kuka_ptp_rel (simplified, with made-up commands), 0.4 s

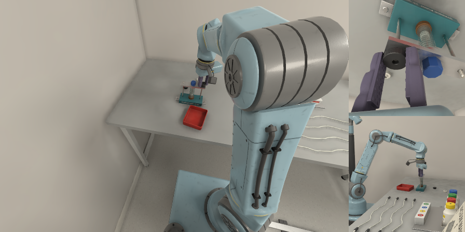R joints -48 19 -34 95 -12 83 -46, 494 177 124, 0 0 -100, -56 83 0, 24. Torso joints 370. Camera 13 200 489, 60 12 -79, 20 -98 0

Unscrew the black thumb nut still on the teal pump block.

PTP_REL {A1 5.97, A2 -1.98, A3 7.57, A4 1.35, A5 -2.96, A6 -0.98, A7 -42.70}
GRIP(16.1)
